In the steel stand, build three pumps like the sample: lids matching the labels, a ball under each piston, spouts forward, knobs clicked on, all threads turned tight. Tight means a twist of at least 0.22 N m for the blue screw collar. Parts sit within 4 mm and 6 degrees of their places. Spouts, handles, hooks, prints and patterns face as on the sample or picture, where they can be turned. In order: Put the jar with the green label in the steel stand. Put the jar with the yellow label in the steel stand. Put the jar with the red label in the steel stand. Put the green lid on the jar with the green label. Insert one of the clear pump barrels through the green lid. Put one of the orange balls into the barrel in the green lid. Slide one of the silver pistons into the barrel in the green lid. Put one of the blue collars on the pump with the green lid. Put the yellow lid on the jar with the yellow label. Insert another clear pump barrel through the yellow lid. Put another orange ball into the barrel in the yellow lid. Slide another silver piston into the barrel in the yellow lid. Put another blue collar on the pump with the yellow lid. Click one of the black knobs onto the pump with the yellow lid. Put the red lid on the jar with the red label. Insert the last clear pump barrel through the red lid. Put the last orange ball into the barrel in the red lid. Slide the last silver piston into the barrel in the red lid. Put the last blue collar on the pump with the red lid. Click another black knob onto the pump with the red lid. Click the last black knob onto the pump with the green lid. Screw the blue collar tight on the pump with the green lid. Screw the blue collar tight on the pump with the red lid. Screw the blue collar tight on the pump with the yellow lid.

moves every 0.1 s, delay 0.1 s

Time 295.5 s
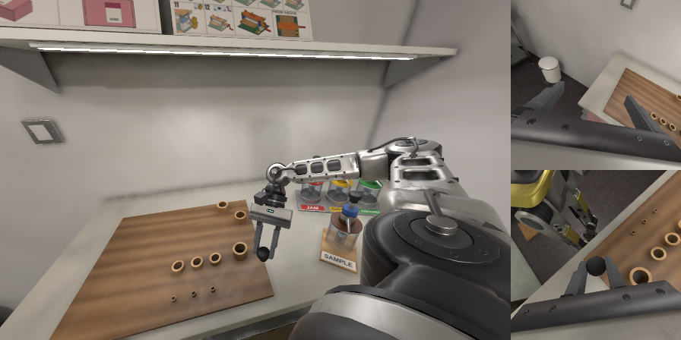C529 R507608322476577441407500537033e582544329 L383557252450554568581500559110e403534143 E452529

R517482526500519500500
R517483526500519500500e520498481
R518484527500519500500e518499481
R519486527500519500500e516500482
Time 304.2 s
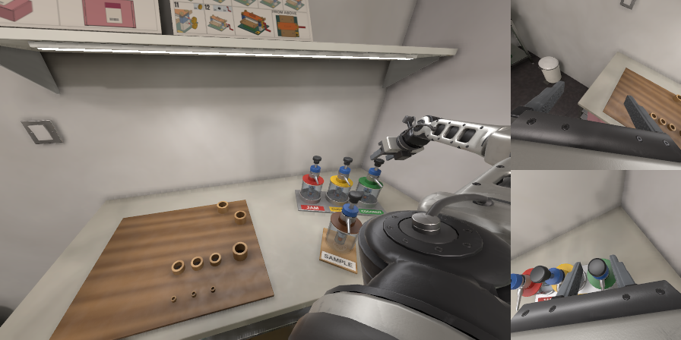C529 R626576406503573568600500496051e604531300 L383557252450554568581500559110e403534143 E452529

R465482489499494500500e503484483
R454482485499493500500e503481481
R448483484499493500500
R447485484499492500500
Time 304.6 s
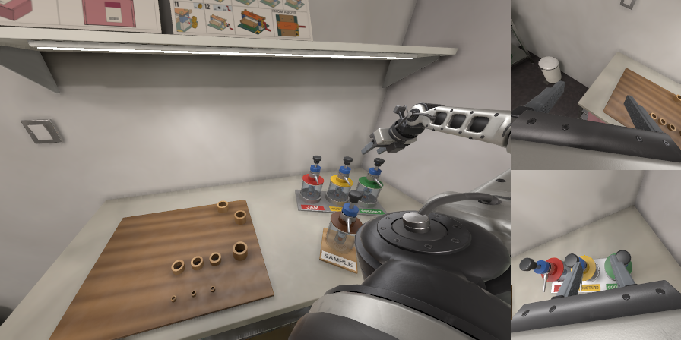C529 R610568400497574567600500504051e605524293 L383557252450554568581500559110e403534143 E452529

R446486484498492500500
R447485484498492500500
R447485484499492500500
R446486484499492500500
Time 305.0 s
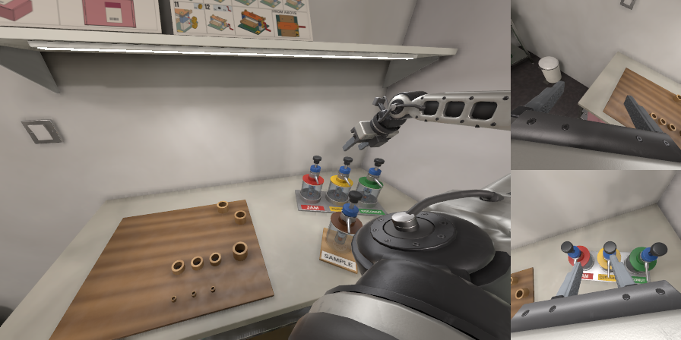C529 R587561393490576564599499516051e604515287 L383557252450554568581500559110e403533143 E452529

R447486484499492500500e496490497
R447486483499492501500e496492500
R447486483499493501500e495491502
R447486484500493500500
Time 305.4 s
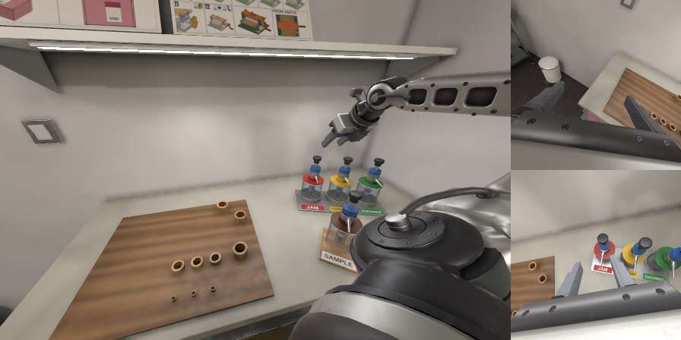C529 R563555386483577562596499527051e602510286 L383557252450554568581500559110e403534143 E452529

R447486484500492500500
R447486484499492501500
R447486484499492501500
R446486484500492501500
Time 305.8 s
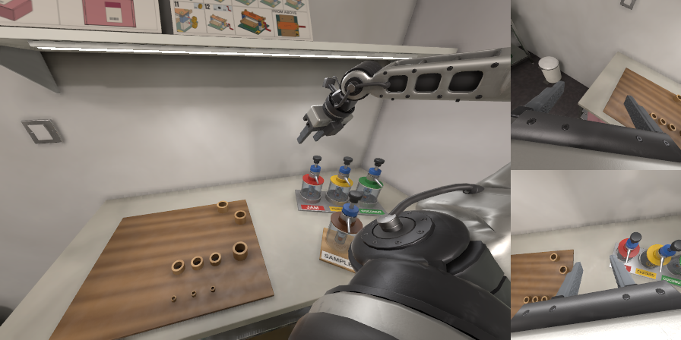C529 R543549380477577560593499536051e599505289 L383557252450554568581500559110e403533143 E452529

R446486483500492501500
R447486483500492501500
R447486484500492501500
R447485484500492501500
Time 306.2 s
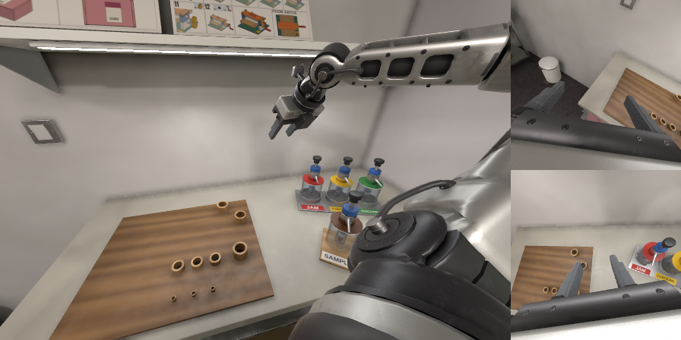C529 R517542372469577556588500548051e593501297 L383557252450554568581500559110e403533143 E452529

R447485484501492501500
R447485484501492501500
R447485484501492501500
R446485484501492501500e465481512
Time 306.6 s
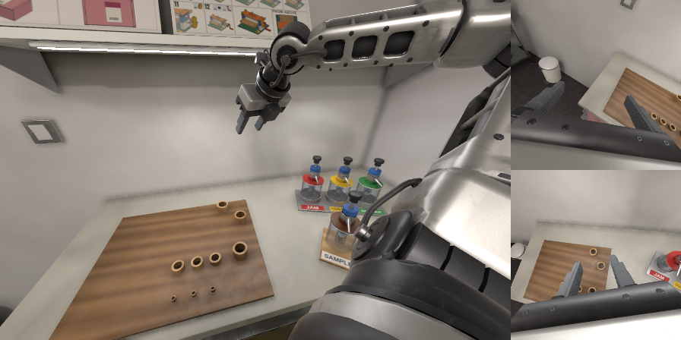C529 R494536365463576553582500558051e582495305 L383557252450554568581500559110e403533143 E452529

R446485484501492501500e466489518
R446486484501492501500e466497523
R447487484501493501500e464499523
R446489484501493502500e462500521
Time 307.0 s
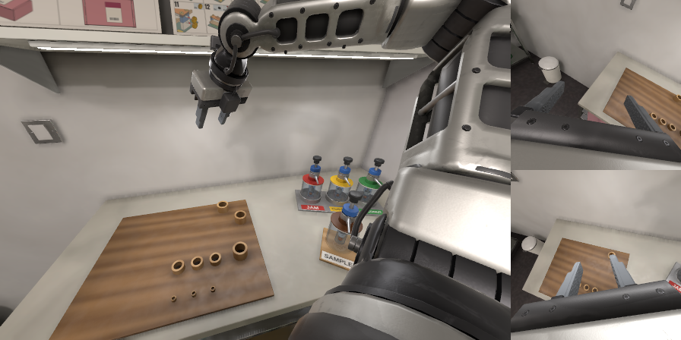C529 R470530357457576549575500567051e566489313 L383557252450554568581500559110e403533143 E452529

R447492484502492502500e462503519
R452497485502493502500e464506518
R465503489501495501500e473508515
R479507494501496501500
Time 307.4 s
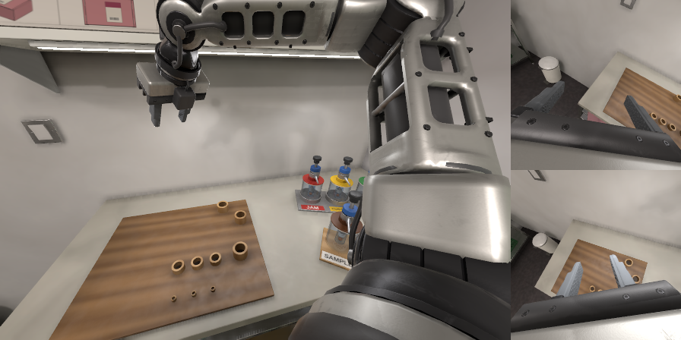C529 R449528351451574546568500574051e550490321 L383557252450554568581500559110e403534143 E452529

R491506497
R498502499
hold
hold
hold
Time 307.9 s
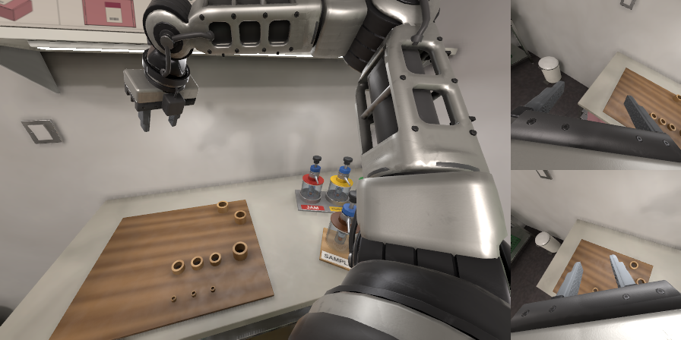C529 R445530350449573545566500575051e545491323 L383557252450554568581500559110e403533143 E452529

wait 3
B499500502
B498500508
B496500516
B493500526
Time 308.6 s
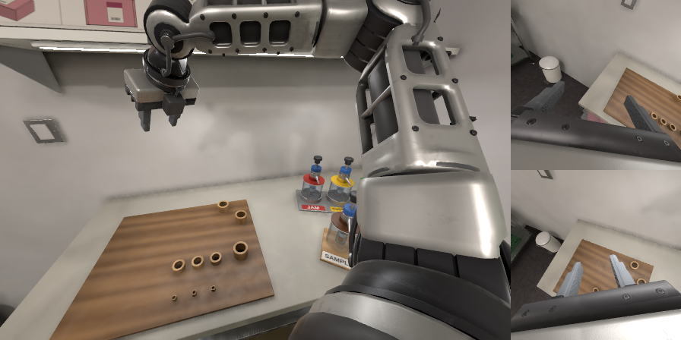C529 R445530350449573545566500575051e545491323 L383557252450554568581500559110e403533143 E452529

L500500499 B491500534
B489499542
L500500499 B487499550
R499500500 B485499557
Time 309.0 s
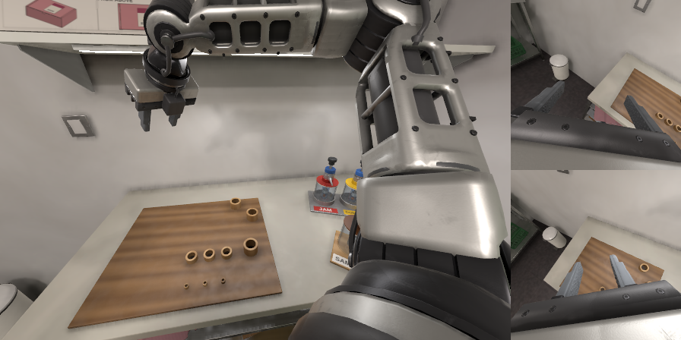C529 R445530350449573545566500575051e544491323 L383557252450554568581500559110e405534140 E452529

B483499563
R499499499500499500500 L500500499 B482499568
B481499572
B480499576
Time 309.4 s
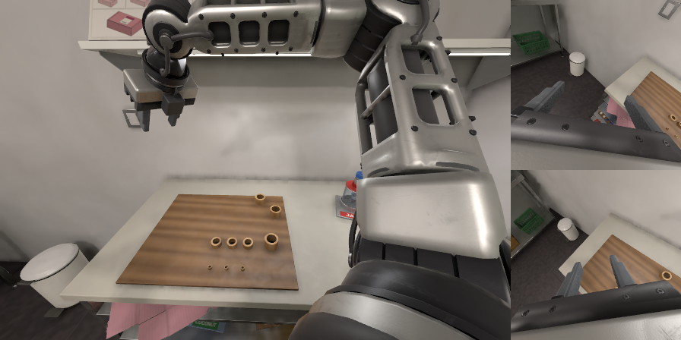C529 R445530349449573545565500576051e545491323 L383557251450554568581500559110e403534142 E452529

B479499579
B479498581
B478498582
L500500500 B478498582
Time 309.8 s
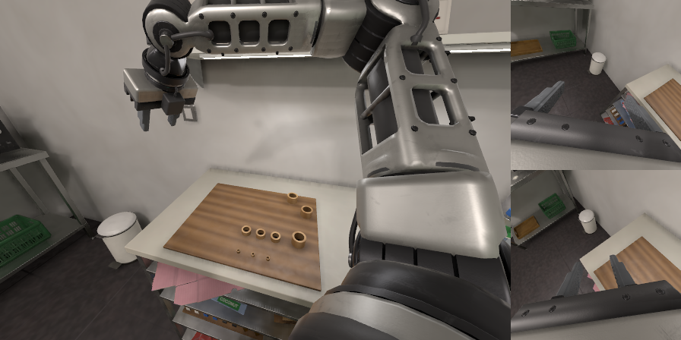C528 R445530349449573545565500576051e545491323 L383557251451554568581500559110e403534142 E452529

B479499581
R500500499 B480499578
B480499575
B481498571
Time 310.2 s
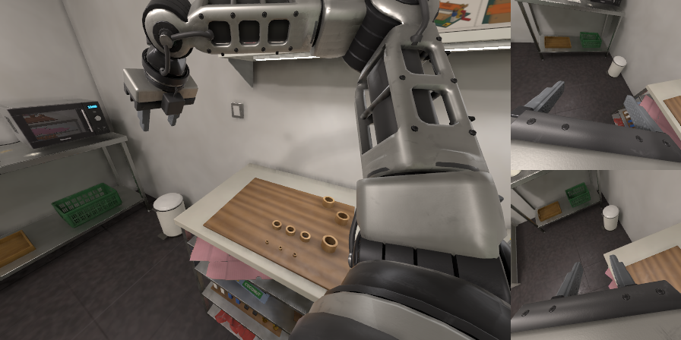C528 R445530349449573545565500576051e545491323 L383557251451554568581500559110e403534142 E452529

B483498567
R501500501 L500500501 B484499561
B486500554
B487500547
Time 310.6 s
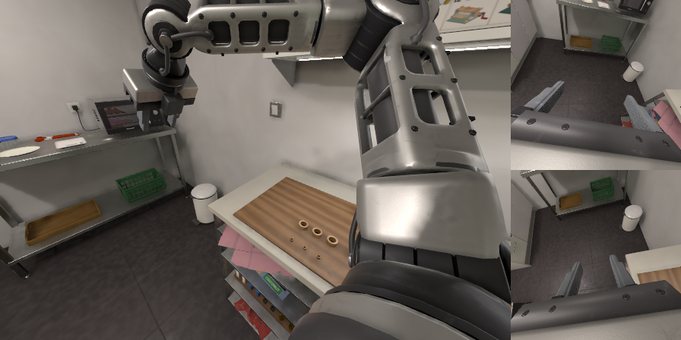C529 R445530349449573545565500576051e545491323 L383557251451554568581500559110e403534142 E452529

L500500501 B489499540
B492499532
R501501501 B494500523
L500500501 B496500514
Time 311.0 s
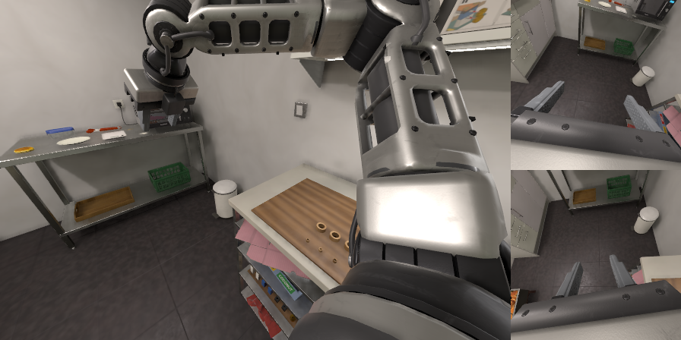C528 R445530349449573545565500576051e545491323 L382557252450554568581500559110e403534143 E452529

R501500501 L501500501
B492500501
B479500501
R502499498500501500500 L501499498 B464500502
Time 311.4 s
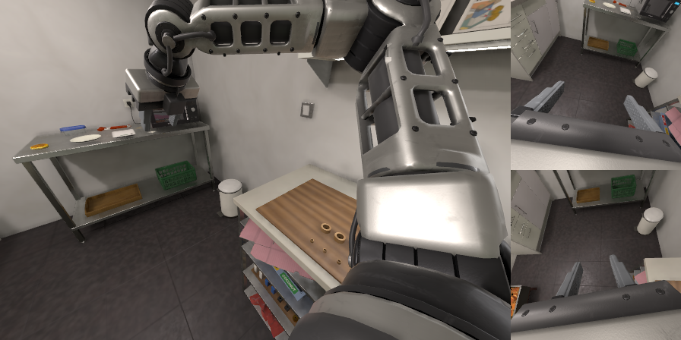C529 R445530350449573544565500576051e546491323 L383557252451554568581500559110e403533142 E452529

R503497496 B453500503
B445500504
B441500504
B442500504
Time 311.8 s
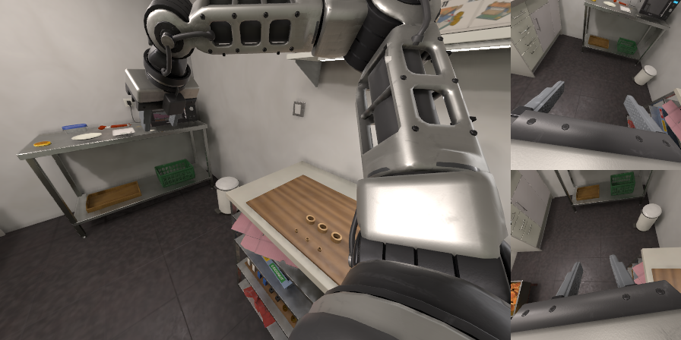C529 R445530350449573545566500575051e546491323 L383557252451554568581500559110e403533143 E452529

B447500503
B457500503
B469500502
B484500501
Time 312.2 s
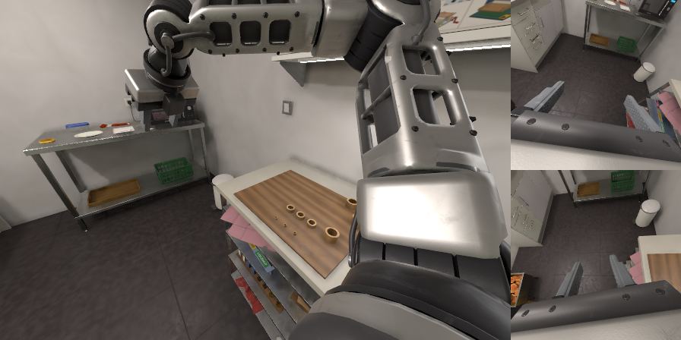C528 R445530350449573545566500575051e545491324 L383557252450554568581500559110e403534143 E452529

B496500498
B501500493
B500500487
B497500479
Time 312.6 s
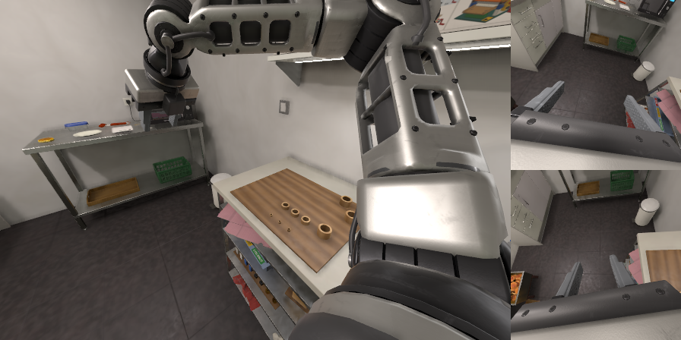C529 R445530350449573545566500575051e546491323 L383557252450554568581500559110e403534143 E452529

B496500471
R501499500 L500500501 B495500464
B494500458
R501500500 B494500452
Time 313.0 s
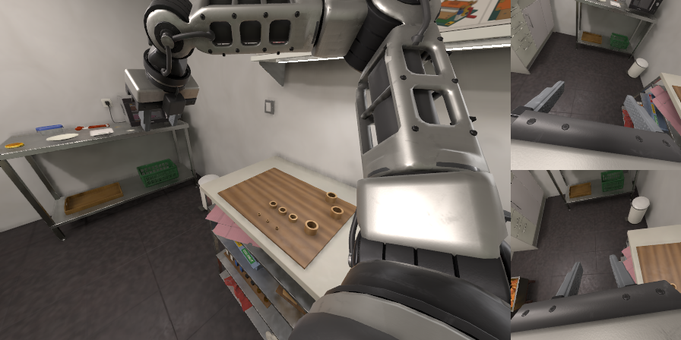C529 R445530350449573545566500575051e546491323 L383557252450554568581500559110e403533143 E452529

B493500446
L501500500 B493500441
B492501436
R501500501 B492501431
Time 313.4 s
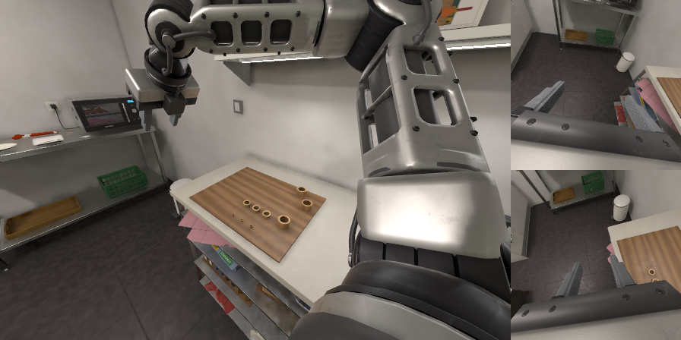C529 R446530350449573545566500575051e546491323 L383557252450554568581500559110e403533143 E452529

L500500500 B491501427
B491500424
B491500421
B490501419
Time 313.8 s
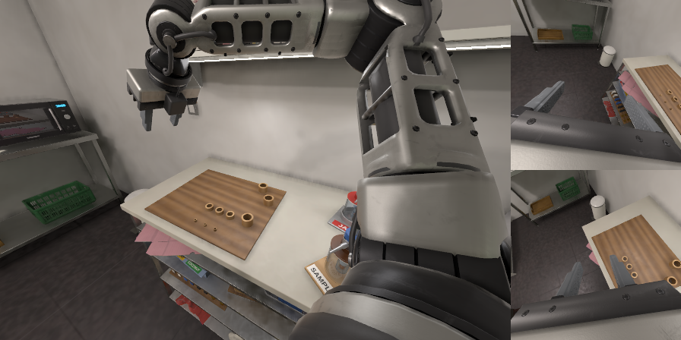C529 R446530350449573545566500575051e546491323 L383557252450554568581500559110e403533143 E452529

L500500500 B490501417
B490501417
B490501417
B490501417
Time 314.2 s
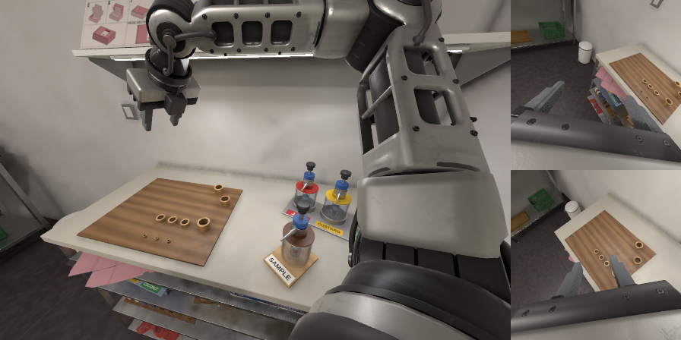C528 R446530350449573545566500575051e546491323 L383557252450554568581500559110e403533143 E452529

B490501418
B491501420
B491500422
B491500425
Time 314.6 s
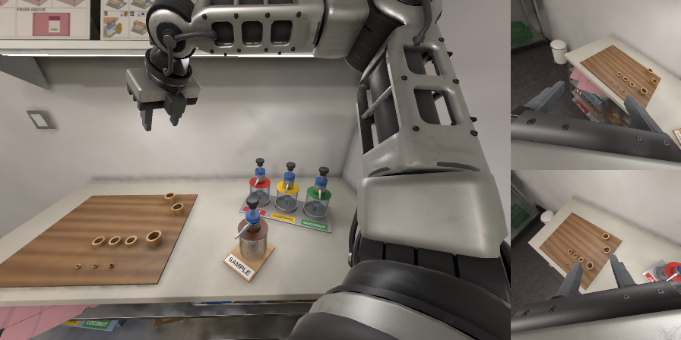C529 R446530350449573545566500575051e546491323 L383557252450554568581500559110e403533143 E452529

B492501429
B492501434
R499500499 B493500438
B493500443
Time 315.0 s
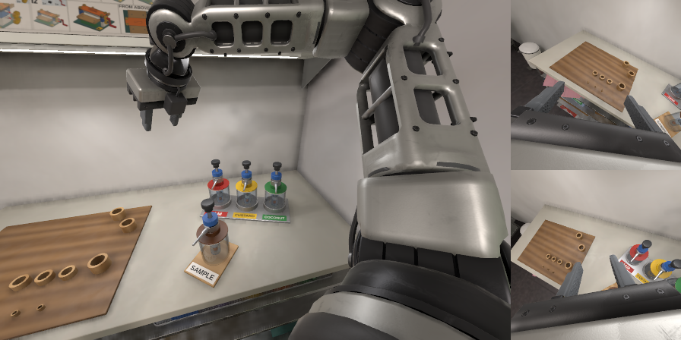C529 R446530350449573545566500575051e546491323 L383557252450554568581500559110e403533143 E452529

B494500449
B494500455
R499500499 L499500499 B495500462
B496501468
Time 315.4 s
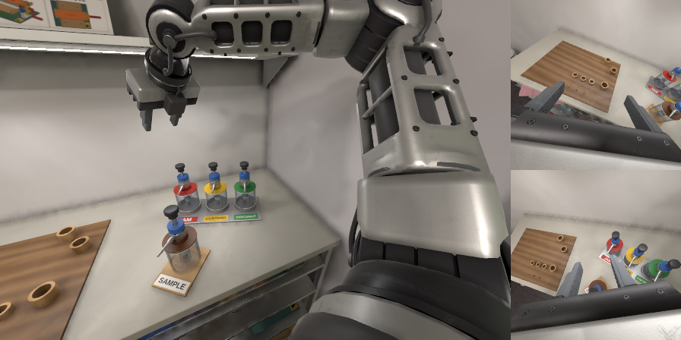C529 R446530350449573545566500575051e548491322 L383557252450554568581500559110e402533145 E452529

R499500500 B497501475
L500500499 B498500482
R498500499 L500500498 B499499490
B502500494
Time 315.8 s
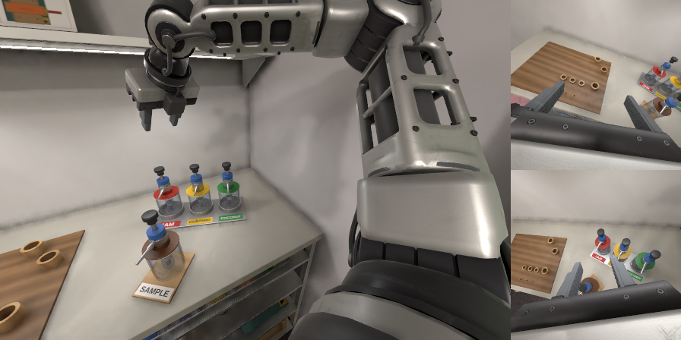C528 R446530350449573545566500575051e546491323 L383557252450554568581500559110e403533143 E452529

B513500488
B528500474
R499502504 L498501504 B540499462
B543498459
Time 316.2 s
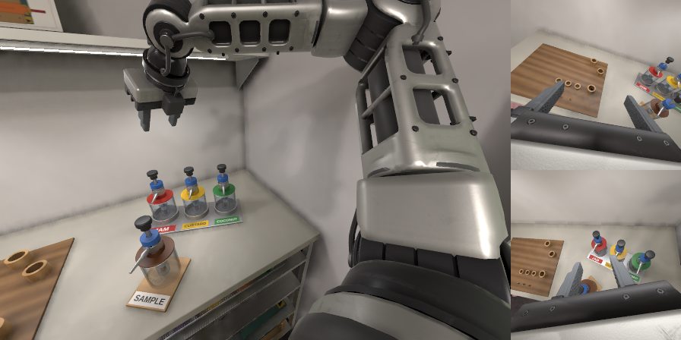C528 R445530350449573545566500575051e545491324 L383557252450554568581500559110e403534143 E452529

B537498466
B522499479
hold
R501498496 L502499496
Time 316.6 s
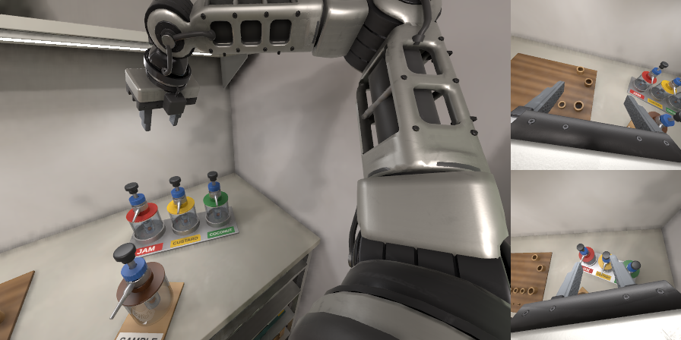C529 R446531350449574545566500575051e546491322 L383557252451555568581500559110e403533142 E452529

hold
hold
hold
hold
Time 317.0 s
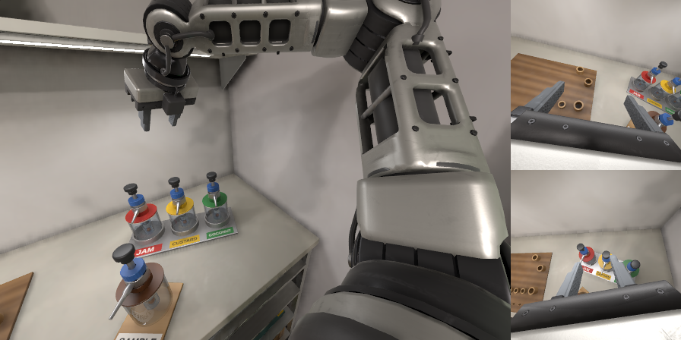C528 R445530350449573545566500575051e545491323 L383557252450554568581500559110e403534143 E452529

hold
R502500503500498497508 L508494506501501498460
R504502508500495494500 L518489513502503496460
R508507513500492491500 L531491523503505493460
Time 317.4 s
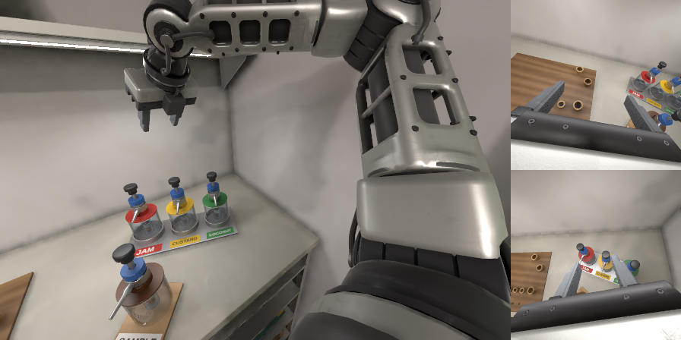C528 R446530350450574544565498576059e545491323 L384556253452554569581498559098e403533144 E452529

R511512516501490489500 L541497531503506491460
R512516518501489487500 L546502534503506490500e487474536
R512517519500488487500 L547505534504506490500e488476538
R511518518499487487500 L547506533504506491500e489480543
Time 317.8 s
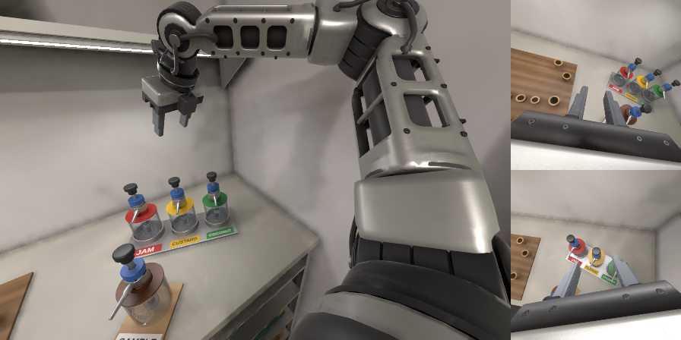C529 R450535356457581538553488584059e545495326 L400554265464556574584486552030e398524155 E452529

R511518517499487488500 L547508533503506490500e490484547
R511518517499486488500 L546509534503506490500e492489549
R511518517499486488500 L546509534503506490500e494494551
R511519516499486488500 L545510534502507490500e496499552
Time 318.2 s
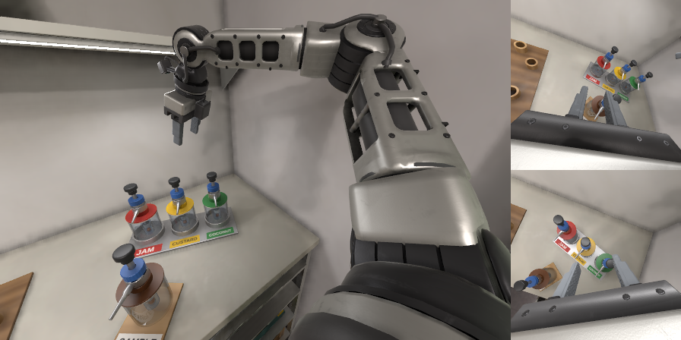C529 R455543364466589529532482593059e543499330 L421557279479557580585471543030e393516175 E452529

R510520514498486489500 L543511535502507490500e499503552
R509522513498486489500 L541513537503506489500e502509552
R509522512498485489500 L539515538502506490500e504515551
R508523511497485490500 L536517540502506491500e506520549
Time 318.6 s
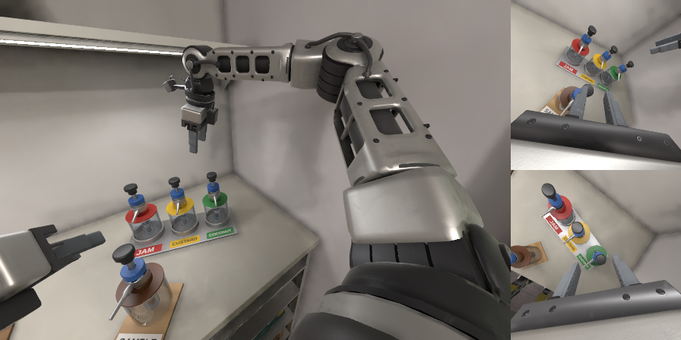C529 R459552370477595520508481598059e539504333 L440563295495556583583457534030e393517198 E452529

R507524509496485491500 L533518541502505492500e510521547
R507525507496485491500 L529520542501503495500e515520547
R506525506495485491500 L525521543e519520546
R505525504495485491500 L522523544e524520545
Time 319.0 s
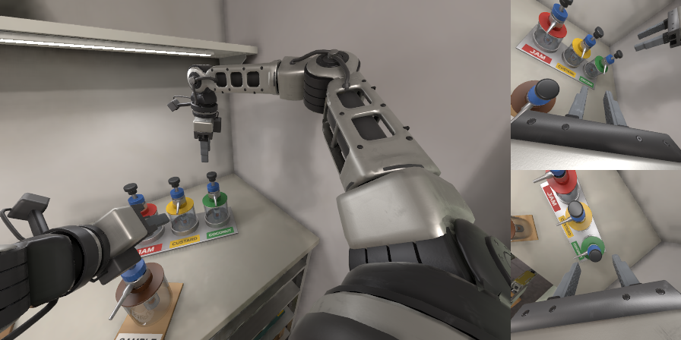C529 R462562375487599511483487598059e534508336 L455570313508554584580447527030e397526220 E452529

R504525502495486492500 L518525545e525520540
R502521501496488494500 L515526546e526522536
R501516500497491495500 L513527546e528521532
R501509500498495497500 L510528546e530520529
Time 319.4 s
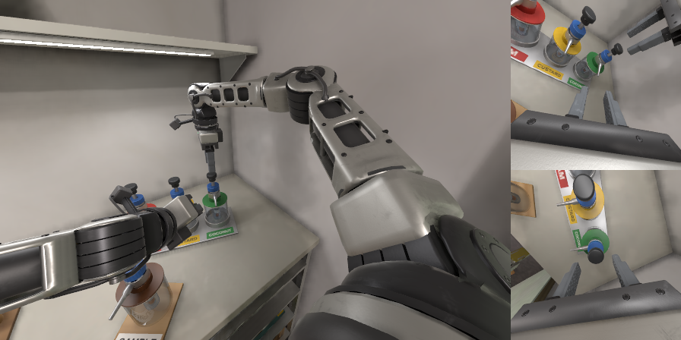C529 R464573376498600502462498593059e527514338 L464581332508554584580446527030e408535238 E452529

L507528546e531521527
L504525542e531518522
L502522534
L499513520
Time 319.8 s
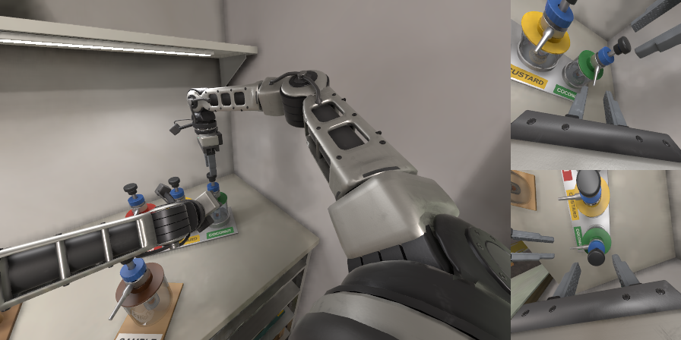C529 R464575376500600500458500591059e525515338 L469593352508554584580446527030e422543250 E452529

hold
hold
hold
hold
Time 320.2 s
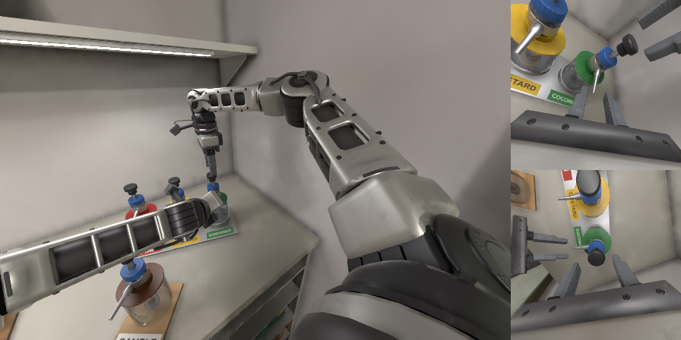C528 R464575376500600500458500591059e526515338 L470596357508554584580446527030e427546253 E452529

hold
L498500500
L498501500
hold
